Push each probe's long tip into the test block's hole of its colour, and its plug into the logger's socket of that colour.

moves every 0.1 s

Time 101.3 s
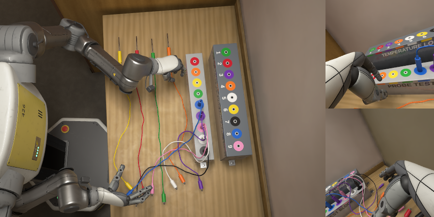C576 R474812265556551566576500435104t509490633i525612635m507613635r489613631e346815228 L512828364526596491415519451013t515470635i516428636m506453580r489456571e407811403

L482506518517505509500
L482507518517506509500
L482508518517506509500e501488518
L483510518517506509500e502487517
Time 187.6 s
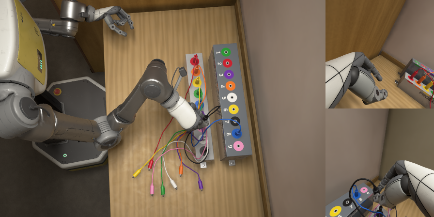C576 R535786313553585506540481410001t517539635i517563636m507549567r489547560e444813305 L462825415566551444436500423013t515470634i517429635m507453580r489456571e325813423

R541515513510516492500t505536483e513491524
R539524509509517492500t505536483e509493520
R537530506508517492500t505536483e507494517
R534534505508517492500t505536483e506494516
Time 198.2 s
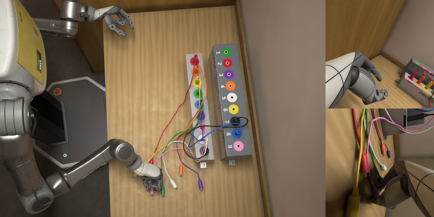C576 R487862257500571429600499500004t516536635i517564637m507547580r489544571e387811251 L462825415566550444436500423013t515470634i517429635m507453580r489456571e326813423

Rt503527489i505473488m500500496r500500497
Rt504535484i507465481
Rt504533484m500500496r500500497
R498497500500500501500t504533485i507464481m500500497r500500497
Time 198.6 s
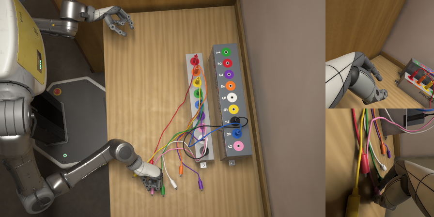C576 R488862257501571429600499500000t517538634i517563636m507547576r489544568e387811251 L462825414566551444436500423013t515470634i517429635m507453580r489456571e326813423

R498493500t503533485m500500497r500500497
R499487500t503530487i506467484m500500497r500501497
R499481501t502522491i504475489m500500497r500501497e502496493
R500472502502501499500t501515495i502482493m500500497r500501497
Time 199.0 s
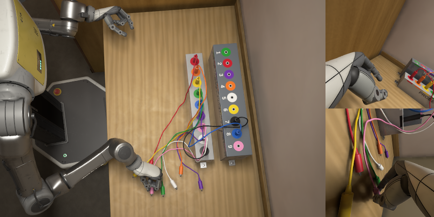C576 R487858257500571430600500500001t516538634i518563636m507547572r489545564e387810249 L462825414566551444436500424013t515470634i517429635m507453580r489456571e326814423

R502465504505502498500t501515495i502482493m500500497r500501497
R506458509511503497500t502516495m500500497r500501497
R509455513515505495500t502518494i504481493m500501497r500501498
R513455518517506494500t502522492i504478491r500501499e515506507
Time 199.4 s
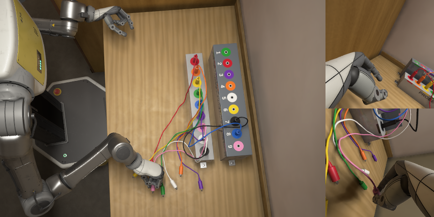C576 R489844259501578438600497497002t516537634i517562636m507547569r489546561e389809249 L462825414566551444436500424013t515470634i517429635m507453580r489456571e326814423

R516458522518506494500t503525490i505474488m500501499e522508511
R520461524518506494500t503528488i504471486e528510515
R522465525518506494500t504532486i507469484e531511520
R525468526518506494500t504530487i506470485e534510523
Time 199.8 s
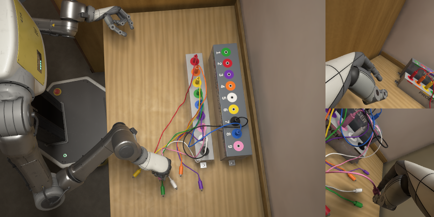C576 R497827271504593463598490485002t516537634i517562636m507548568r489546560e399813254 L462825414566551444436500423013t515470634i517429635m507453580r489456571e326814423

R527470527518506494500t502522492i504478490m500501499r500501499e536509525
R530472526519507494500t502516495i503483494e537507526
R531475525519506494500t502516495
R533477523518506494500t502516495
